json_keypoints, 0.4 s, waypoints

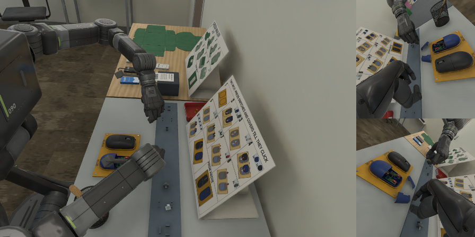R 480 -99 852, 3 7 -100, 0 100 7, 4, tips 15 33 124, 16 60 125, 6 44 74, -10 40 66, -22 39 59. L 467 127 878, -1 0 -100, -38 93 0, 6, tips 17 -32 106, 18 -62 108, 7 -44 74, -10 -41 66, -22 -39 59. Base. Camera 525 -576 1493, 6 76 -65, 100 -2 7
{"right": {"points": [476.4, -107.3, 972.1, 480.1, -110.9, 851.6, 480.1, -87.3, 853.3], "thumb": [15.0, 33.1, 123.8], "index": [15.8, 60.0, 124.7], "middle": [6.1, 43.6, 74.5], "ring": [-9.8, 39.9, 65.9], "little": [-21.7, 39.0, 59.4]}, "left": {"points": [467.8, 127.7, 997.6, 462.0, 139.2, 877.6, 471.6, 115.5, 877.6], "thumb": [17.1, -32.0, 106.2], "index": [18.0, -61.6, 108.1], "middle": [6.6, -43.6, 74.1], "ring": [-10.2, -40.6, 66.2], "little": [-21.7, -39.3, 59.2]}, "base": [0.0, 0.0, 0.000]}

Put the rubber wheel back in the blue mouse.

{"right": {"points": [543.1, -141.4, 965.9, 542.8, -146.6, 845.3, 542.8, -121.0, 847.0], "thumb": [14.9, 31.8, 124.2], "index": [15.6, 61.5, 125.0], "middle": [6.1, 43.5, 74.6], "ring": [-9.9, 40.0, 66.3], "little": [-21.5, 39.0, 59.5]}, "left": {"points": [467.8, 127.9, 997.6, 462.0, 139.5, 877.6, 471.8, 115.5, 877.6], "thumb": [17.2, -31.6, 106.7], "index": [17.6, -61.2, 107.8], "middle": [6.6, -43.7, 74.3], "ring": [-10.2, -40.8, 65.8], "little": [-21.1, -39.4, 59.0]}, "base": [-0.1, 0.1, 0.000]}
